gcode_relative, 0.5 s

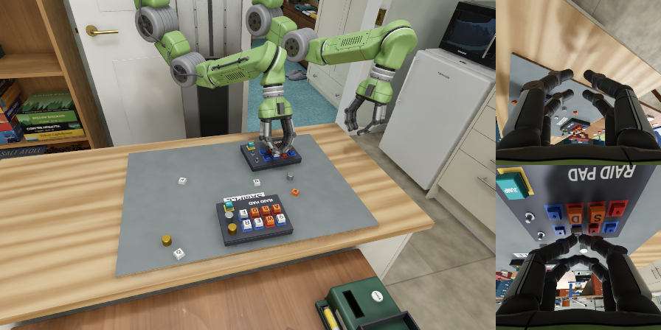R 484 136 68, 46 7 -89, -11 99 2, 1, tips 18 -8 146, 18 8 146, -18 6 145, -18 -5 146. L 468 388 111, 13 -20 -97, 84 54 0, 14, tips 18 15 147, 18 -15 147, -18 -15 147, -18 15 147. Base. Camera 1118 -107 546, -76 18 -63, 20 98 4

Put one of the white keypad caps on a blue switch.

T1 G91 G1 X2.8 Y1.8 Z6.6 A0.0 B0.0 C0.0 S0.0
T1 M100 (thumb) 0.1 7.2 -5.1
T1 M100 (index) 0.0 -9.6 -8.3
T1 M100 (middle) 0.0 -10.2 -8.2
T1 M100 (ring) 0.0 9.7 -8.2
T2 G91 G1 X0.0 Y0.0 Z0.0 A0.0 B0.0 C0.0 S14.5
